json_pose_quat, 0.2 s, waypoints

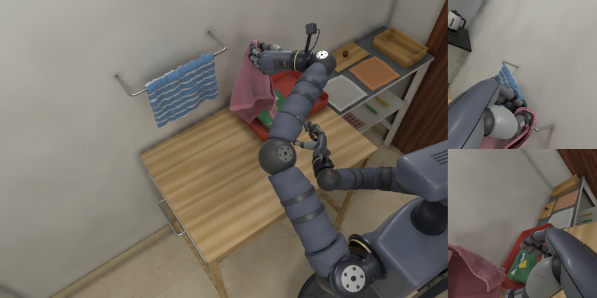R 543 -16 1062, 95 25 -17, 25 -97 0, 70, tips 15 4 124, 21 89 125, 4 89 125, -13 90 122, -28 92 108. L 711 51 1362, 97 -9 -23, -10 -100 0, 0, tips 19 -48 121, 21 -59 126, 4 -52 123, -13 -50 122, -27 -52 109. Base. Camera -53 549 2099, 53 -24 -81, -50 -86 -8
{"right": {"position": [0.543, -0.016, 1.062], "rotation": [0.083, -0.760, -0.097, -0.638], "gripper": 0.070, "thumb": [0.015, 0.004, 0.124], "index": [0.021, 0.089, 0.125], "middle": [0.004, 0.089, 0.125], "ring": [-0.013, 0.090, 0.122], "little": [-0.028, 0.092, 0.108]}, "left": {"position": [0.711, 0.051, 1.362], "rotation": [0.028, 0.784, -0.039, 0.618], "gripper": 0.000, "thumb": [0.019, -0.048, 0.121], "index": [0.021, -0.059, 0.126], "middle": [0.004, -0.052, 0.123], "ring": [-0.013, -0.050, 0.122], "little": [-0.027, -0.052, 0.109]}, "base": [0.000, 0.000, 0.000]}

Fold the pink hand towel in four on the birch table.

{"right": {"position": [0.545, -0.015, 1.062], "thumb": [0.015, 0.005, 0.124], "little": [-0.027, 0.092, 0.108]}, "left": {"thumb": [0.021, -0.079, 0.101], "index": [0.019, -0.032, 0.114], "middle": [0.005, -0.044, 0.119], "ring": [-0.013, -0.051, 0.122]}}
